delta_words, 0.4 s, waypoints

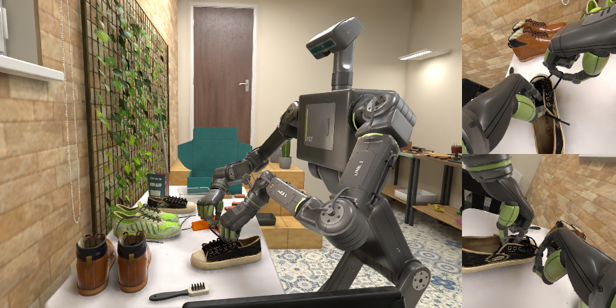R -55 378 924, 0 93 -36, -42 -33 -85, 0, tips 18 38 107, 19 51 109, 6 45 63, -10 43 56, -22 42 51. L 2 395 872, -8 97 23, 90 -3 44, 3, tips 14 -34 124, 15 -60 126, 6 -44 75, -10 -40 66, -21 -39 59. Base. Camera 467, 0 13 99, 100 -2 0

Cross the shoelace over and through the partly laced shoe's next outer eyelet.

R right 0t501508496i501493495m500500500r500500500l500500500 L right 1 away 2 tipaway 1 ccw 2 tipleft 2 open 2t500501500i500498500m500500500r500500500l500500500 B500500500
